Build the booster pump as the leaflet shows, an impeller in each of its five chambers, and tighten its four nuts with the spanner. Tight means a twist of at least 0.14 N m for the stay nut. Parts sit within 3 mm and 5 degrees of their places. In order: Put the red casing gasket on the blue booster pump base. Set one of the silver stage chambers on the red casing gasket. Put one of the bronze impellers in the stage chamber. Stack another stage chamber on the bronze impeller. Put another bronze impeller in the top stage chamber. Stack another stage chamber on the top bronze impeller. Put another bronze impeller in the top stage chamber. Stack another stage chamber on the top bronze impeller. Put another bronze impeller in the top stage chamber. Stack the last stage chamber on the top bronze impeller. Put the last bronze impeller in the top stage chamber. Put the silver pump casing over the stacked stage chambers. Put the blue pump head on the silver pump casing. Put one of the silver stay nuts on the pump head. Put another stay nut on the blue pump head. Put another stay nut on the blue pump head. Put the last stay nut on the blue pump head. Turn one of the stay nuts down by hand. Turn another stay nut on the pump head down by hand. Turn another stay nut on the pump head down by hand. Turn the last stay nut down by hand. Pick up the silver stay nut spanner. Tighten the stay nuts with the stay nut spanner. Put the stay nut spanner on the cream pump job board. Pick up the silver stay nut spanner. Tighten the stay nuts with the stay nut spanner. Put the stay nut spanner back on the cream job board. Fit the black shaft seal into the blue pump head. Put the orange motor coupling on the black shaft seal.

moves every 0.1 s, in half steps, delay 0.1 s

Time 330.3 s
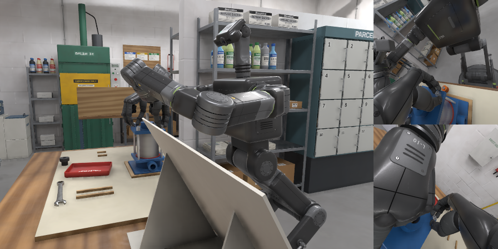C509 R451541506492599494422490438011t514534624i524559625m506560626r491539559l478539554e458517598 L478541492505599509457510410012t515467625i524440626m507440626r490460559l479460554e517521425

R499498504500392500500 L506498500500392500500t501502500
R499498503497392499500t500498500 L504496501501392502500
R497498503497396499500t500499500 L505498502501394502500i500499500e574466450
R496498501497400499500m500501500l500500501 L503498503503398501500r500500502l500500501
R498496501497402499500r500500501 L505498502503402501500l501501503
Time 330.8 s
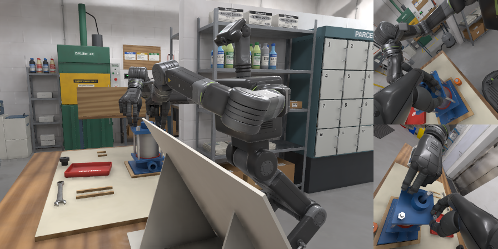C509 R450541506499600491497491400013t515533624i524560625m507562626r491539559l478539554e460522607 L478541492496600508541509409016t516469625i524437626m507437626r490460559l479460554e535518411

R500498500497402499500 L505496502501404502500t499500500l501502503e520456491
R500498500498400501500i500501500r500500503l501500502 L506496504501404502500i500501500r500500502l501501503e490470508
R497498499498396501500t500503500i500496500m500494499r499501506l501500505 L502498506501398502500t500494500i500507500m499506500r500500505l500500503e447504531
R497498497500388500500 L500498506501388502500t500494500e412508557
R499498498500398500500t500503501i500495500m500495500l500500503 L500496506501396502500t500494500i500508499m500506500
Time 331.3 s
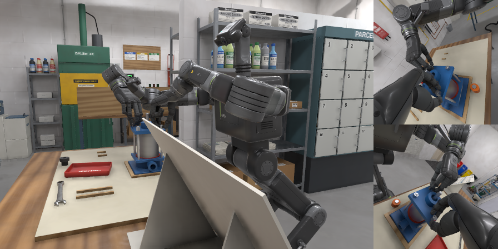C509 R450541506508599492572489431010t515534624i524559625m507560625r490540564l479539558e458524590 L478541492491600503595510469011t515466625i524440626m506440626r491460564l479461558e537511410

R502498499501438502500t500503500i499500500m500501500e503468431 L501496504501436502500t500498500i499502499m500506500l500500501
R503498503501494502500t500502499i499498499m500499499 L503498503500492500500t501498499m500506499
R504500505503554501500t500506497i499497498m500497498r500500498l500500498 L503500501497552499500t502493498i499504499m500502499
R504500505503592501500t500510496i499494498m499494497r500500497 L504500499497592499500t502489497i499507499m500502498r499500498l500500499
R504498505501606502500m499495498l501500497 L504498499500606500500t501487497i499508498m500503498r500500497l501500497
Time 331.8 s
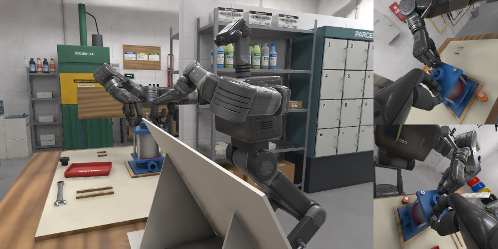C509 R450541506509599495581490443007t514536624i524557625m507558625r490540565l479539559e458520580 L478541492490599501598510484007t515465625i524442626m506445626r491460566l479461560e528511415

R505496502498606501500r500500497 L501498497502606499500i498510497m500504498
R505498502498604501500r500500497l501501498 L499498498502602499500t500488496i498511496m500506497r500500497l501499497
R505498502498602501500l500500498 L499498498502602499500r500500497l501500497e495526504
R504498501498600501500r500500497l500500498 L499498498503600501500
R504498501498600501500 L500496500503600501500r500500497l500500498e455518529
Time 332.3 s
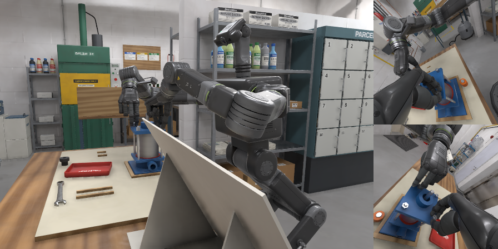C509 R450541506501600491508491401005t514537623i524556625m506557624r490540561l479540555e460522604 L478541492496600508551509415004t515463625i525444626m507444625r490460561l480461555e537520409

R506498500498600501500t502508498r500501497l500501498e501484504 L500496500501600502500
R506498498500604500500 L500496500500604500500r500500497l500500498
R503498497500610500500 L500498500500610500500
R503498497498606501500t501506498i499496499m500497499l500500499 L500496500500606500500t500492498i498506498m499504498l500499499
R502498499499570503500t500502500i500499500m500499500l500499500 L502496499501570502500t500498499i499502499m500501499r500500501l500500501
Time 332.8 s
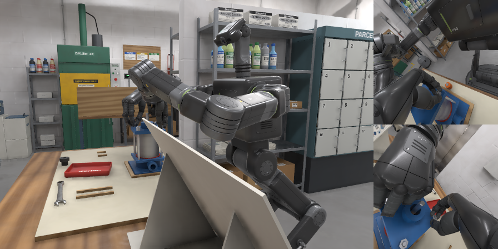C509 R451541506493600493430490430005t514537623i524557625m506557624r490541558l478541553e459517604 L477541492504599510467511406003t515463625i525444626m507444625r491460558l479461553e523524420

R502498499t500499500i500501500m500501500r500500501l500500501 Lt500501500i500499500m500499500
R502498499502504499500i500502500m500502500 L504498499498502501500t500501500i500498500m501498500
R502498499502488499500t500498500i500502500m500503500 L504498499498486501500t500502500i500498500m500498500
R501500502500448500500i500502500 L504498499498448501500t500502500i500497500m500498500e540496458
R501500504500410500500 L506498498498410501500t500505500i500493500m500495500r500500502l500500501
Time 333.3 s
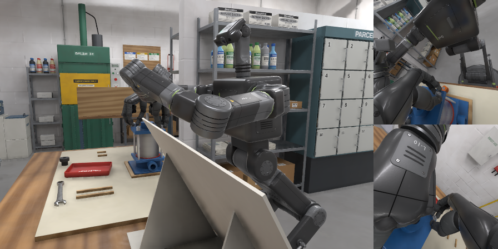C509 R451541506492599494420490441009t514535624i524559625m506560625r490541559l478541554e458515598 L477541492505599509453511412009t515465625i525441626m506442626r491460559l479461554e516524427

R499498504500394500500e515522565 L506498500500392500500i499495499m500495499r500500503l500500502
R499498503497394499500t499498500 L506498500501392502500t500502499i499498499r499500503
R496498501497398499500 L504498501501396502500m500499500r499499503l500500502e574474446
R496498501497400499500 L503498501503400501500t500499500i499501500m500501500r499499504l500500502e566456458
R496498501497402499500e490532455 L503498503503402501500
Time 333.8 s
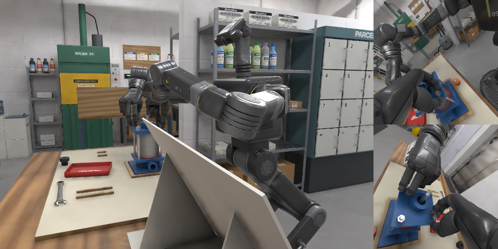C509 R450541506499600491491491401011t514534624i524560625m506561625r490541559l478541554e461520608 L478541492497600508536509407017t515468624i524437625m506437625r490460563l479461556e533521412

R498496501497404499500i500501500r500500502l500500501 L506496504501404502500i500501500m500501500r500500502l500500502
R500498500498402501500m500501500l501499502 L506498504501402502500i500501500e499470503
R499496498498400501500t501501501i499497500m501498500r500499507l501498506 L504498505501402502500t500497500i500503500m500502500l500500502e463500522
R499498498500394500500t501503501i499495500m501496500 L502498506501394502500t500494500i500505500m500505500e430506542
R499498498500390500500i500495500 L500498506501390502500i500505500
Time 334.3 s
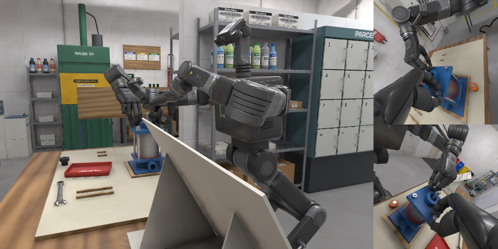C509 R450541506507599492567489426011t514534624i524559626m506560625r490540563l479539558e458524593 L478541492491600503592510462013t515467625i524439626m506439625r490460566l478461559e537513409

R499498498501420502500t500505500i500498500m500498500e504464409 L499494504501418502500t501499500i500501500m500505500
R500500500501464502500t500504499i499497499 L501496504500464500500m500505500
R501500504501530502500t499508497i499496498m500498499r500501498l500501498e495494540 L503498501499528498500m500505500
R504500505503580501500t499510496i498493497m499495497r500500497l501500497 L504500499497580499500t500496499i500502500m500501500e565526451
R504500505500606500500l501500497e502526618 L504500499498604501500t500491498i499504499m500502498r500500499l501500499e585510440
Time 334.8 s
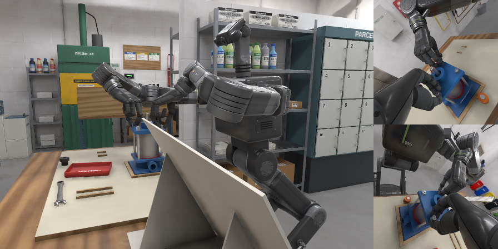C509 R450541506509599495585490449006t515536624i524557626m507558625r490540565l479539559e458519578 L478541492490600501599510492009t515466625i524441626m506445626r490460566l478461559e526512417

R505498502500606500500t501510497i499493498m500494498r500500497l501500497 L502498499501606502500t501489497i499505498m500503498r500500497l501500497
R505498502498602501500r500500497 L500498500503600501500t500490497i499506498m500504498
R504498501498600501500 L499498498502600499500t500490497i499507498m499506497r500500497
R505498502498600501500r500500497l500500498 L500496500502600499500r500500497l501499498
R505498502497600499500 L500496500502602499500l501499498
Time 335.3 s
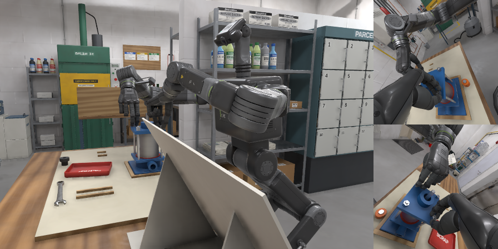C509 R450541506501600491517491402005t514536624i524556625m507557625r490540561l479539555e459522603 L478541492494600507559509420004t516463624i524442626m506445625r490460562l479461556e539517408

R504500501499600498500 L500498500503602501500t500489496i498507497m500506497r500500497l500499498e443522537
R506500500500602500500t502511496r500501498l500501498e496504482 L500498500501604502500r500499497l500500498
R506500498500606500500 L500496500500606500500
R503500497498612501500t502510497m499494497 L500496500500612500500t501490497i499507498m500505498l500500498
R503498497498590501500t501505499i499497499m500497499 L500496500500588500500t500495499i499503499m500502499l500500499
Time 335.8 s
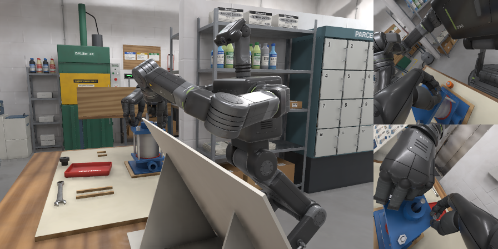C509 R451541506494599492437490423004t514537624i525556625m507557625r491541557l479540552e460519605 L477541492503599510476510403004t515462624i524442625m506445625r490459559l479460553e525522418

Rt499500500i500501500m500501500r500499501l500499501 L503496501500548500500t500501500i499500500m500500499r500501501l500500501
Rt500499500 L504498499498512501500i500499500m500499500
R501500502502500499500t500499500i500502500m500502500 L504498499498498501500t500501500i500498500m500498500
R503500501502498499500t500498500i500502500m500503500 Lt500502500i500498500m500498500
Rt500497500i500503500m500504500 Lt500503500i500496500m500496500
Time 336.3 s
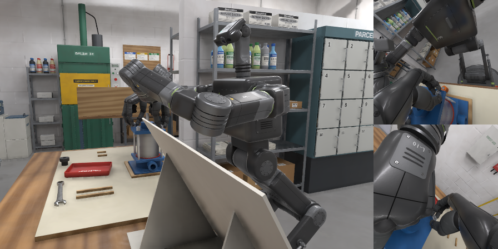C509 R451541506491599494417489445008t514535624i525558626m507559625r491540558l479539553e458516597 L477541492506599509449511415008t515464625i524440626m505443625r490460559l478460554e516522426

R502500499t500496500i500503500 Lt500503500m500496500
Rt500496500 Li500498500
Rt500496500 Li500501500
R503500501501490502500t500496500 L503498501500488500500
R501500502500452500500 L504498501500450500500m500501500e537500461
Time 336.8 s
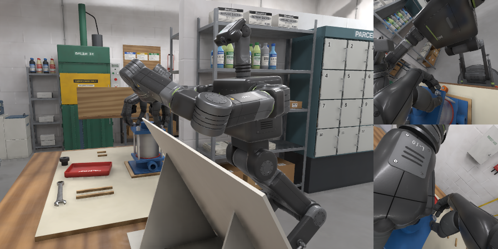C509 R451541506492599494417490445014t514533623i525561626m507563625r491540558l479539553e458516597 L478541492506599509450510414014t515467625i524438626m505439625r490460559l478460554e516522426

R501500504500412500500t500497501 L504498501501412502500
R499498504500392500500 L506498498501392502500t500501500m500499500r500500502l500500502
R498498505498392501500e510522539 L506498500501392502500l501501503e584484436
R495498504497396499500t499497501 L505498502502396499500m501499500l501502503e575464448
R494500502497400499500 L503496503503400501500r500500502l501501503
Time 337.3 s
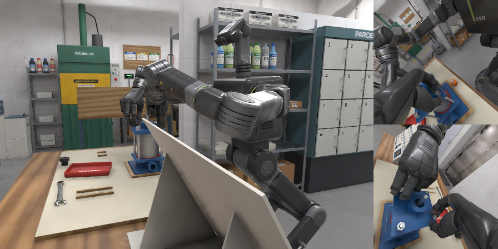C509 R451541506497600491476491403016t515531624i525561626m507563625r491540558l479539553e460521607 L478541492498600509521509403015t515468625i524438626m505438625r490460561l479461556e531521413

R496498499496402499500t499500500i500501500r500500502l501500502e491532452 L503496503501402502500r500500502l500500502
R500496500497402499500t500502500i499501500l500500502 L505498502501402502500r500500502
R500496500498402501500r499501505l500500504 L504498505501404502500r500500502l500500501
R500496500498400501500t501503500i499496500m500496500r499501506l500500505 L504498505501402502500t500496500i500504500m500503500r500500503l500500501e459500523
R497498499498390501500t501505500i500494500m500495500 L502498506500392500500t500494500i500506500m500505500e421512547
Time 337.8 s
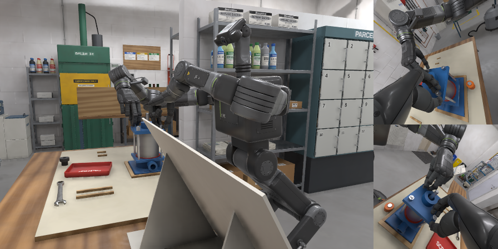C509 R450541506506599492554490417016t514531624i524562626m507563625r490540562l478539556e459526596 L478541492491600505585510449015t515468625i524438626m506438625r490460564l479461559e540511408

R497498499500390500500i500494500m500495500r500500503e499460377 L500498506503388501500i500506500m500505500
R499498498501424502500t500504500i500494500 L499496504501422502500t501498499i500502499m500501499
R500500500501476502500t499501499i499497499m500498499e501476474 L501496504498474501500t502493498i499502499m500502499r500499499
R503500503501538502500t499505498i499496498m500497498r500500499l500500499 L503498501497536499500t501490497i499504498m500503498r500500497l501499498
R504500505503584501500t499509496i498495497m499495497r500500497l501500497 L502498499499584498500t500492498
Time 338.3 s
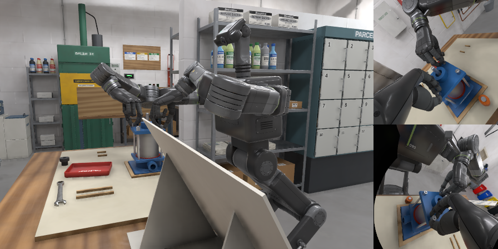C509 R450541506510599495591489459007t516535624i524557626m507558626r490540566l479539559e458520576 L478541493490599500599510502008t515465624i524443625m507442625r490460566l479461559e525510418

R504500505500606500500t501511497i498494498 L501498497500604500500t500492498m500504499r500500497l501500497
R503498503500608500500t502510497r500500497 L501498496501606502500t500492497i499505498m499505498r500500497l500500498
R503498503498604501500r500500497l501500498 L501498497501604502500t500491497r500500497l500500498
R504498501498604501500m500495498l501500498 L499498498502604499500t500490497i498506498m499506497r500500497l500500498
R504498501498604501500i499493497r500500497l500500498 L499496498502604499500t500491497r500500497l500499498
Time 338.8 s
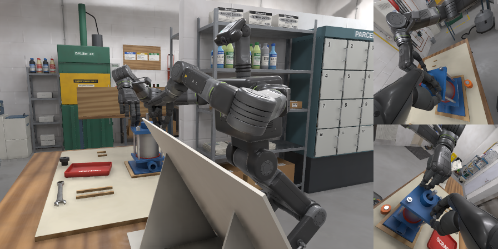C509 R450541506503600491530490405005t515537623i523557626m506557625r490540562l479539556e459524599 L478541492493600506568509428005t514463624i524443625m506443625r491460561l479460555e538518409

R504498501498604501500r500500497l500500498 L497496499502604499500l500499498e458522525
R504500501500602500500e502484512 L497498499502604499500i499507498r500499497l500499498
R506500498500602500500r500501497l500501498 L497496499502604499500
R504500499500608500500 L498498501500608500500l500499498
R503498497498610501500t501507498i499495498m500496498r500501499 L498498501501608502500t500493498i499505498m500504498r499499499
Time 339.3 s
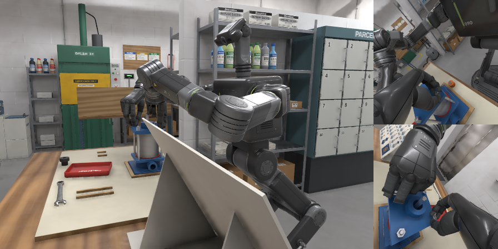C509 R451541506495600492447490416004t515537623i524556625m506557625r490540558l479540553e460519607 L478541492502599510489511401004t514463624i524444625m505443625r491459557l479459552e527524416

R502498499498578501500t500502499i499498499m500499499r500500501 L500496500501576502500t500497499i499502499m500502499r499500500l501500500
R502498499t500499500i500501500m500501500r500499501l500499501 Lt500501500i500499500m500499500r500500501l500501501
Ri500502500r500499501 Lt500501500i500498500
R502498499500494500500t500498500i500502500m500502500 L504498501498492501500t500502500i500498500m500498500
R501500502500458500500t500498500i500502500m500502500 L504498501498458501500t500502500i500497500m500498500e532498465
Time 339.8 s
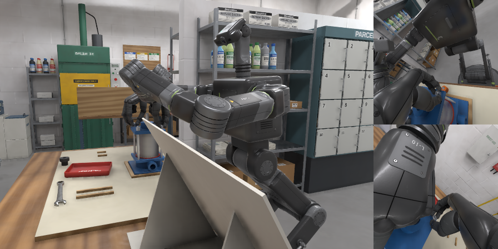C509 R451541506491599494417490446007t515536623i524558625m506558625r490540558l478539553e458515597 L477541492505599509449511415008t514464624i524442625m505441625r490459558l478459552e516524427

R501500504500416500500m500502500 L504498501500416500500t500503500m500497500
R499500504500394500500t500498500m500502500e515522567 L506498500500394500500
R499498503498394501500m500501500 L506498500502394499500m500499500
R499498503498398501500 L504498501500398500500t501501500i500499500r500501504l500500503e575476443
R496498501498400501500 L503498501501398502500m501500500e567458455
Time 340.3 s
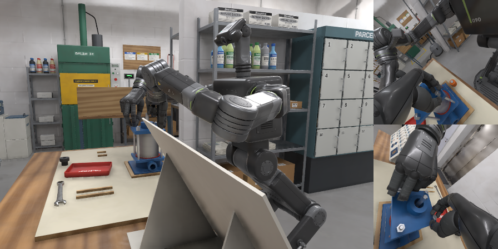C509 R451541506497600491471491405011t515534623i524559625m506561625r490540559l478539553e460519608 L478541492499600509516510402014t514467624i524439626m505438625r490459558l478460553e529523415

R496498501497398499500t499498501e491532457 L503496503501400502500i499499500l500501502
R498498501497400499500t499500500 L506496504503402501500r500500502l500500502
R500498500497402499500t500501500 L506498504503404501500r500500502e502478499
R499496498500400500500t500500501i499498500m501499501r500500508l501500507 L504498505501402502500t500499500i500503500m500502500r499500504l501501504e463508522
R499498498500394500500t500502501i499495500m501496500 L502498506501394502500t500496500i500505500m500504500e429516544
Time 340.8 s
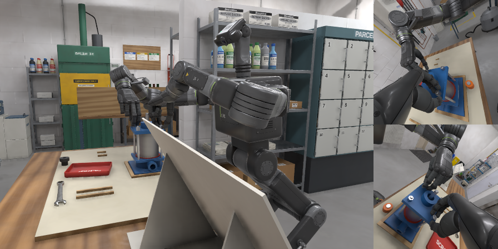C509 R450541506506599491551489415012t515533623i524560625m506561625r490540559l478539553e459525598 L478541492492600505583510446014t515468624i523438626m506439625r491460563l478460557e539514408

R499498498500388500500t500503501l500500505 L500498506501388502500i500506500m500504500
R499498498500416500500t500505500m500495500e504466405 L499496504501414502500t501501500m500502500
R500500500501460502500t500501500m500499500 Lt501497499i500502499m500501499
R501502502501522504500t499505498i499496499m500498499r500501499e496492531 L503498501497520499500t501493497i499502498m500502498r500499498l500499498
R503502503503572501500t499508497i499494498m499496497r500500497l501500498 L504498499497572499500t501493498r500500497l501500497
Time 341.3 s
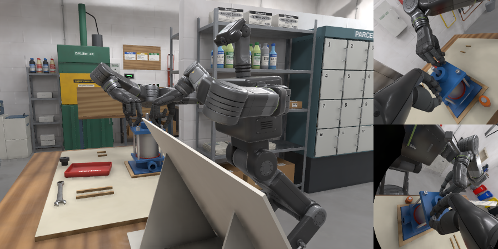C509 R450541506510599495592489461007t516535625i524557626m507558626r490540566l479539559e458519576 L478541493489599500599511505009t515466624i524443626m506442625r490460566l479461559e524514419

R504502505502602499500t500511496i499493497m499495497 L503498497499602498500t501497499m500501499l501500497e581526441
R505500502500608500500r500500497l501501497e509524614 L501498497500606500500t500497499r500500497l501500498e576504450
R505500502498606501500t502511497m500494498r500500497 L501496497503604501500t499496499i499504499m500503499r500500497l500500498
R505498502498604501500l501500497 L501496497503602501500t499495499i499505499m500504499l500500498
R504498501498602501500i498495499r500500497l500500498 L499496498503602501500t499494498i499506498r500499497l500499498
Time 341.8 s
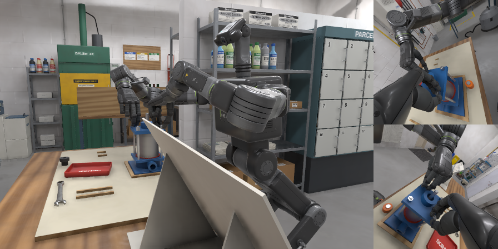C509 R450541506503600491535490407004t515537624i524555625m506557625r491540562l479540556e459523598 L478541492493600506573509432007t516464623i523442625m506441624r490460561l479461555e538517409

R506498500498600501500 L499498498502602499500t499494498m500505498r500499497l501499498
R506500500498600501500i498494498r499500497l500500498 L499498498502602499500l501499498
R506500498500600500500e496504489 L499496498502602499500r500499498l500499498
R506500498500606500500m500495498r500501498l500501498e488514453 L499498498502606499500t500494498r500499498
R505500496499612498500 L498498501500612500500l500499499
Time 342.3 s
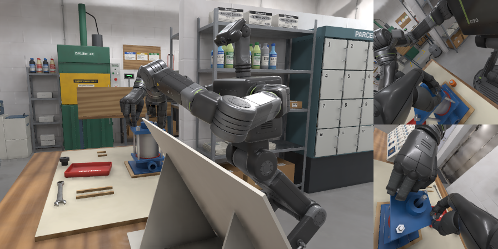C509 R450541506495599492454490412004t508537624i524556626m506556625r490540558l479540553e460519608 L478541492501599510496510401006t515463623i523443625m506441625r490459558l479459552e529524415

R505498496498594501500t508508498i498494498m500497499 L500496500501594502500t500497499i500502499m500503499e430490567
R508498497500552500500t509502500i499498499m500502500r500500502l500500502 L502496499501550502500t499500500i500500501m500500501r500501501l500501501
R509498497500516500500t509496501i500504499m500507501r500499506l500499504 Lt499501500i500499500m500498500l500501501
R509498497502500499500t508493502i500505500m500509502l501498504 L504498499498498501500t499501500i500499500m500498500
R509498497502472499500t510492502i500505500l501498503 L504498499498472501500t500501500
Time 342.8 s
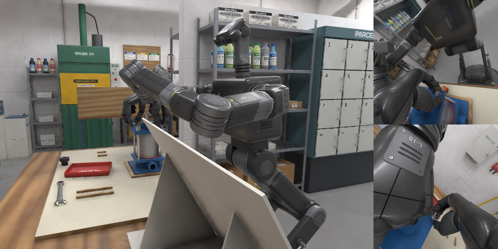C509 R450541506491599494416489446006t506537623i524559625m506558624r491540561l479540555e458518597 L477541492505599509448511415009t515465624i524442625m506440625r490460558l478459552e516523426

R506498498501432497500t512494502i499503500r500500502l500499503 L504498499500432500500i500499500
R502498499501400497500t514497501r500500502l500500502e514520569 L506498498500400500500
R502498499499390498500t513499500i499500500 L506498498500390500500
R500498500497394499500t510500500i500499500l500501501 L506498500501394502500e579480440
R498498501497398499500t506501500r499501501 L504498501503398501500e575462448
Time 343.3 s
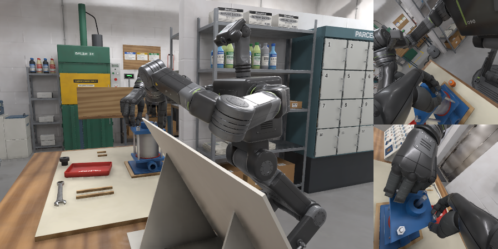C509 R451541506497600492466491406019t518528625i523563625m506562626r491540565l479539559e460521607 L478541492500600509511509401011t515466623i524440625m507439625r490460558l478459552e528524416

R496498501498402501500t503502500 L505498502503400501500
R498498501498402501500t498502500e491528444 L505498502501402502500
R498498501498404501500t494502500 L506498504501404502500
R498498501500402500500t494501500 L504496505501404502500e477496512
R497498499500398500500t496505500i500495500m500494500 L501498504500398500500t500502501m500505500r500500508l501502507e438524535
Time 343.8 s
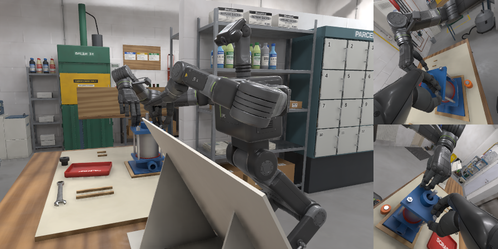C509 R450541506505599491546490412016t518531625i524562625m506562626r490540566l479539559e459526598 L478541492492600506580510441012t514466624i524440625m507439625r490460558l478459552e540514408

R499498498500390500500t498505500 L499498504500388500500
R499498498500402500500t499505500i500495500m500494500e502460393 L499496504501400502500m500505500
R502498499501440502500t498501499i500495500m500499499 L502496506499440503500t501498499i500501499m500500499
R503498501501496502500t498505498i500499499m500497498e498478501 L505498502498496501500t501493498i499503499m499502498r500499499l500499499
R503500503501556502500t499509497i499496498m500495497r500500499l500500499 L504500501499556498500t501490497i499504499m499503498r500500497l501500497
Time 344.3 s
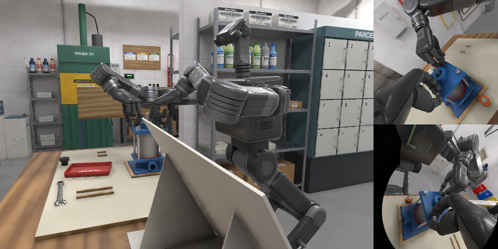C509 R450541506510599496592489462011t517532625i524557626m506558626r490540566l479539559e458521575 L478541493489599500599511506010t515467624i524441625m507442625r490460566l479461559e524513418

R504500505501596502500t500514496i499496498m500494498r500500497l500500497 L503500497499596498500t500497499i500501500m500502499e581522441
R506498504500608500500t502515496i499494498m500493497l501500497e504530613 L501498497500608500500i500501500r500500497l501500497e582508445
R506498504499606498500t505515496r500500497 L501496497501606502500t499497500i500502500m500503499r500500497
R505498502499602498500t507514496m499493497r500500497l501501498 L499498498503602501500t499496499i499504499l500500498
R505500502498602501500m499492497l501501498 L499498498502602499500t499494498m500504498r500500497l500500498
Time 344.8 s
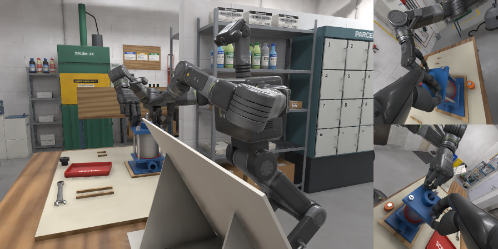C509 R450541506504600491540490409006t513536624i524556625m507558625r490540563l479539556e458524596 L478541492492600506576510435008t516464624i524442625m506442625r490460561l479461555e538516409

R507498502498602501500t506511497i498494498r500500497l500500498 L499498498502602499500t499493498i499505498m500505498l500500498
R507498502498602501500m500494497r500501497l500500498 L499498498502602499500r500499497l500499498
R508500499500602500500l500500498e500488500 L499498498502600499500t499494498l500499498
R508500499500606500500i498492497r500501497l500501498e493490473 L499498498500604500500
R509500497498612501500t509511497l500501498 L498498501501610502500r499499499l500499499
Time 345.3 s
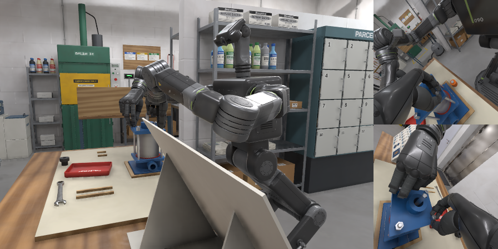C509 R450541506496600492458491410006t511536624i524558626m506556625r490541559l479540553e460520608 L478541492501599510502510401006t515463623i523443625m506442625r491459558l479460552e530523414

R509498495499604503500t508507498i499494498m500497499l500500499 L500498500501604502500t499496499i499503499m500503498e420494575
R509496495499566503500t504500501i500498500m500501501r500500501l500499501 L500498500501564502500t500499500i500501500m500501500r500500501
Rt504497501i500501500m500504501 Lt500501500i500499500m500499500r501501501l500501501
R509496495500502500500t505496501i500502500m500504501 L504498499498500501500t500501500i500498500m500498500
R507498495t505496501i499502500m500504501 Lt500502500m500498500
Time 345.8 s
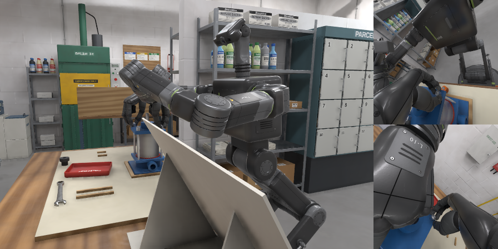C509 R450541506491599495416490446006t506536623i524559626m506556625r490541558l478540553e458516597 L477541492505599510449511415009t516465624i524441625m506441625r491459558l478460552e516523426

Rt505496501i500502500m500503501
Rt506496501i500503500m500504500
Rt507496501 Lt500499500
Rt508497501
Rt509498501
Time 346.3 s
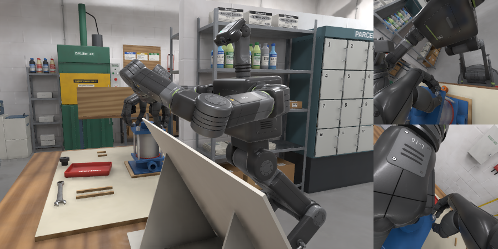C509 R450541506492600495417490445016t506531624i524563626m506561625r490541558l478540553e458516597 L478541492505599509450510414011t516465624i523440625m506439625r491460558l478460553e516523426

Rt509499500
Rt510499500
Rt510499500 L503498497
Rt511500501 Lt499500500
R507496495498500501500
Rt511501501
Rt511501501
R506498494498498501500t512501501 L504498499500498500500
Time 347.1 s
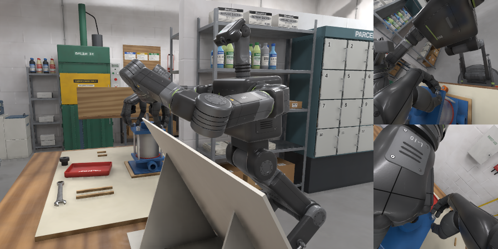C509 R450541507491599495417490445017t508530624i524563626m506562625r490541558l478540553e458516598 L477541492505599509450510414011t515465624i523440625m506439625r491460558l478460553e517523426

R507496491498466501500 L506498498500466500500
R509496488500422500500t512501501 L506498498500422500500
R509496490500396500500t512502500e513518559 L507498495501394502500e583498424
R506496494497392499500t511503500e511518543 L508498497501390502500t501500500e585486429
R502496495496394499500e506522517 L506496498501394502500e577476443
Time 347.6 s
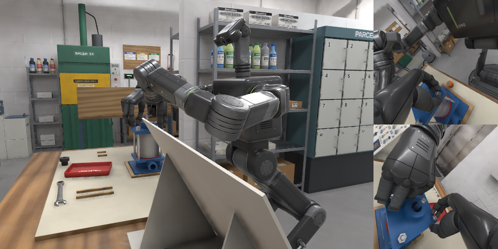C509 R451541506495600493454491411019t513528625i524563626m506562625r490541558l478540553e460519605 L478541492501600509498509400011t515465624i524440625m506439625r491460558l478460553e526524418

R499498496496398499500t506505499m500499500 L504496501503400501500e566462458
R497498497497402499500t503505499 L504496501503402501500
R497498499497404499500t500505499e489528440 L505498502503404501500
R498498501498402501500t499504499 L503498503501402502500
R498498501498402501500t498501500i499497500m500499501r500499508l501499506 L503498503501402502500t500501501i500499500r499500506l501501506e472492516
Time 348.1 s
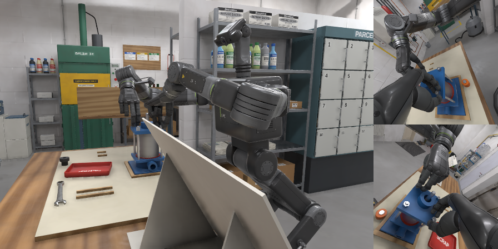C509 R451541505504599490535490407016t520531624i524563626m506561625r490541558l478540553e459524601 L479541492493600507573510432011t515465624i524440625m506439626r491460558l478460553e540515408

R497498499501396502500t496499500i499493499m500496500l501499507 L501496504500396500500t500500501r499500508l501501507e435506538
R499498496501388502500t495499500m500495500 L502498506500388500500t500497499i500502499m500502499r499500506
R501498497500410500500i500494500m500494500e502460399 L499496504501410502500t501492497i499505499m500505498r500499500l500499500
Ri500496500m500495500 L501494504499452503500t501489496i499506499m500506498r500500497l500500497
R503498503503516501500m500495500 L503498501498514501500r500500497l501500497
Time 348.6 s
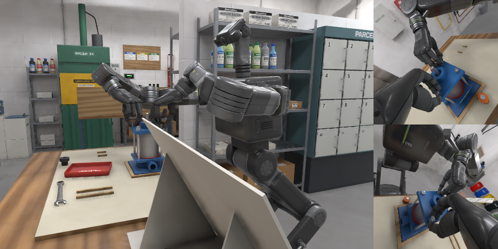C509 R450541505511599495591488461012t516529625i524556626m506555626r490540566l479539560e458521576 L478541492490599500599510504008t515465624i523441625m506442624r490459564l479461558e527512417

R504498505503570503500t500505499i500498499m500499499l500500499 L502498499497572499500r500500497l501500498
R504498505503602501500t501509498i499497498m500499498r500500498l500500498 L501498497499602498500t501493498m500502499r500500497l501499498e585516440
R505498507500608500500t504513497i499496498m499497498r500500497l501500497 L501498497500606500500t501492498i499505498l500500498e578502451
R506498506499604498500t506513497m499497498r500500497 L502498499503602501500r500500497l500500498
R508496506499600498500t509512498i499494499m500497499r500500497l501501497 L502498499503600501500t500492498i499506498m500503499l500500498
